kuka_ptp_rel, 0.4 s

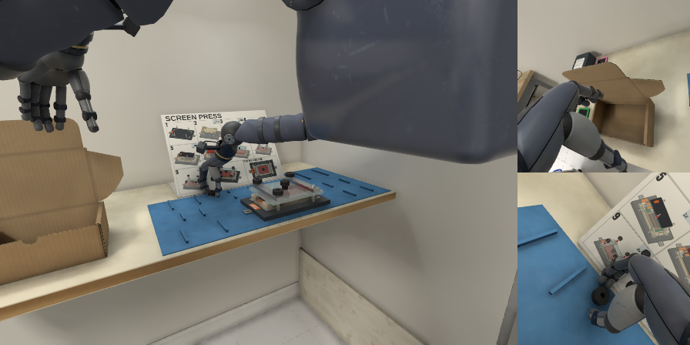R joints 55 -3 -64 48 28 -51 32, 666 66 16, 0 0 -100, 94 35 0, 42, tips 15 18 124, 23 76 125, 6 75 125, -10 40 66, -21 39 60. L joints 32 60 -14 128 41 -111 65, 463 375 267, 0 0 -100, -81 -58 0, 96, tips 15 12 123, 21 -106 124, 4 -106 125, -13 -107 122, -28 -104 102. Torso joints 759. Camera -116 297 301, 85 -45 -27, -47 -88 -3

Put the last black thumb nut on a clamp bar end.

R: PTP_REL {A1 0.01, A2 0.02, A3 0.05, A4 0.04, A5 0.00, A6 -0.05, A7 -0.04}
R: GRIP(33.7)
R: SET_thumb({thumb_x -0.3, thumb_y 4.3, thumb_z 0.0})
R: SET_index({index_x 0.1, index_y -4.0, index_z 0.1})
R: SET_middle({middle_x 0.0, middle_y -5.0, middle_z 0.0})
